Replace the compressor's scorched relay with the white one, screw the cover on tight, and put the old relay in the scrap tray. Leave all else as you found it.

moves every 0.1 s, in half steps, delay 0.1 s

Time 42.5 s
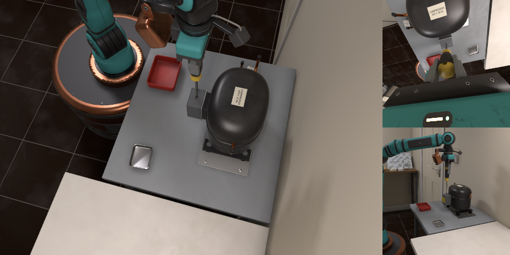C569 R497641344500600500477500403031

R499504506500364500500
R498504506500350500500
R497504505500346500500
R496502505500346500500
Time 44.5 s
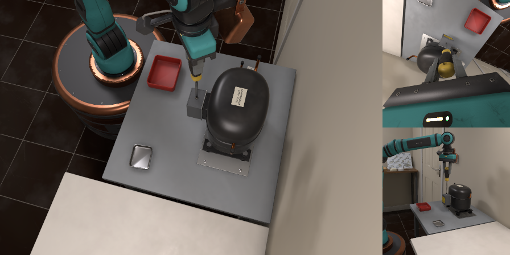C569 R496641344500600500444500583031

R503502500500346500500
R503504500500346500500
R503504501500368500500
R502504501500412500500
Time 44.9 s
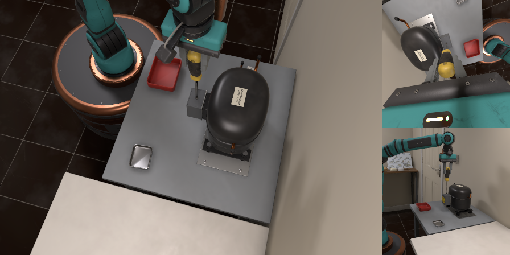C569 R496641343500600500403500523031

R502504502500456500500
hold
hold
hold
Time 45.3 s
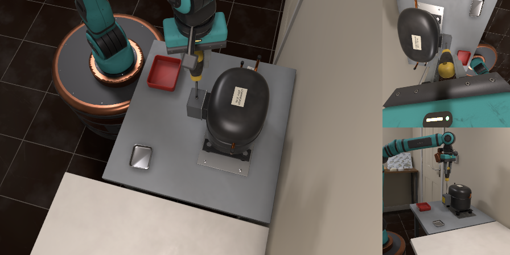C569 R496641343500600501401500485031

R499494504
R500486502500502500500
R497484504500516500500
R497484504500538500500
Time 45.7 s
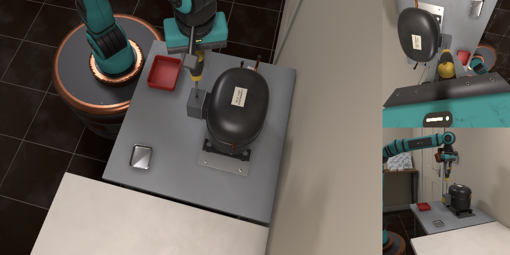C569 R497640343500600501401500486031

R496490503500576500500
R496494502500610500500
R496498502500634500500
R495498505500642498500
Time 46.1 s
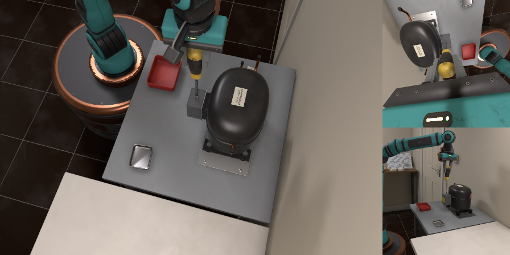C569 R496639343500600501407500536031

R496498506499644498500
R494496506499646498500
R497496506500646500500
R498496506500648500500
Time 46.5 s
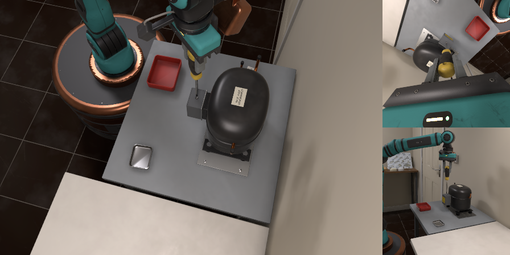C569 R496639344501600500452500588031

R500496506500648500500
R498496508500648500500
R500496508500646498500
R499498506500646500500
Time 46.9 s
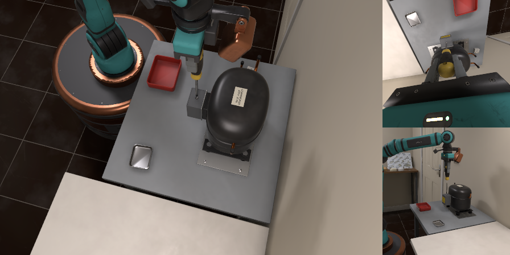C569 R496639344500600500531500595031

R502498505500646500500
R502498503500646500500
R504498504500648500500
R502496504500648500500
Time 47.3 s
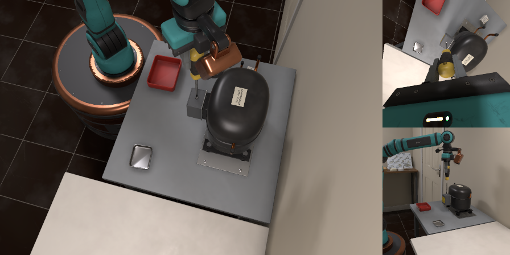C569 R496639345500600500594500534031

R503496503500648500500
R502496502500646500500
R502498500500646500500
R502498499500646500500
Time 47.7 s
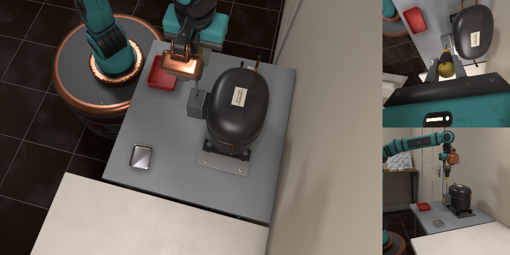C569 R497639345500600499593500464031

R502498499502648499500
R502498499502644499500
R501498498502628501500
R500498500502604501500
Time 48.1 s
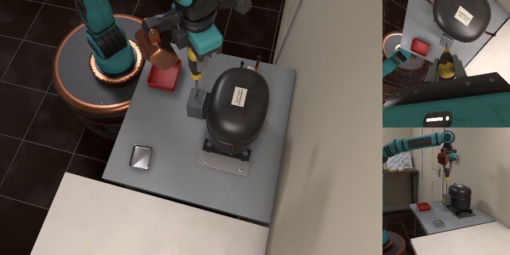C569 R497639345500600500539500408031

R500498500500566500500
R500498502500534500500
R498496502
R498496502500504500500
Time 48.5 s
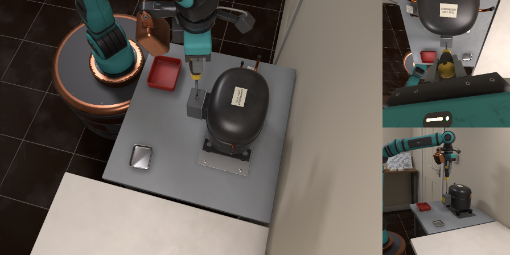C569 R497639344500600500503500400031

hold
hold
hold
R500508502
R500516502500498500500
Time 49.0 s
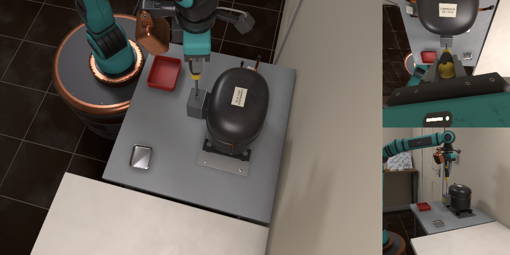C569 R497639344500600500502500400031

R500518504500486500500
R500510504500466500500
R500506504500428500500
R500506504500392502500
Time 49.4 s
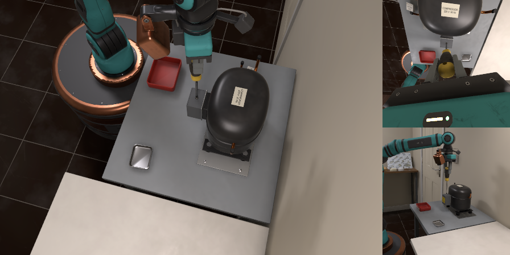C569 R497641345500600500517500401031

R497506506500366500500
R496506505500354500500
R495506504500352500500
R495506503500352500500
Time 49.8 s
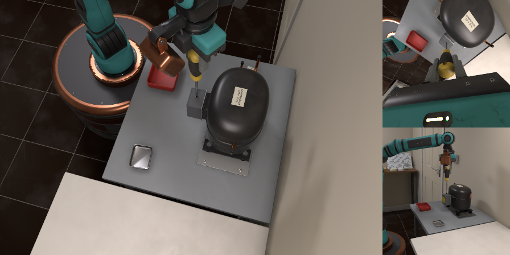C569 R497641345500600500579500439031

R495506504500352500500
R495506503500350500500
R494506501500350500500
R494506500500350500500
